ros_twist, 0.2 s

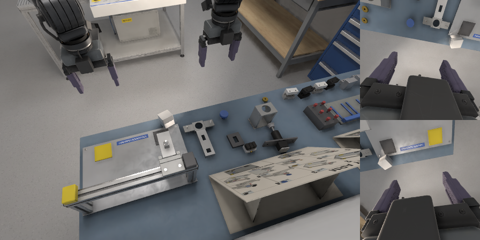R 201 -165 1101, 0 0 -100, 0 -100 0, 94. L 195 215 1100, 0 0 -100, 0 -100 0, 94. Base. Camera 669 -42 1500, -56 15 -82, 28 96 -2

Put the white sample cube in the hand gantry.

right_twist: {linear: {x: 0.000, y: 0.000, z: 0.000}, angular: {x: 0.00, y: 0.00, z: 0.00}}
right_gripper: {position: 0.094}
left_twist: {linear: {x: 0.000, y: 0.000, z: 0.000}, angular: {x: 0.00, y: 0.00, z: 0.00}}
left_gripper: {position: 0.094}
cmd_vel: {linear: {x: 0.158, y: 0.129}, angular: {z: 0.00}}
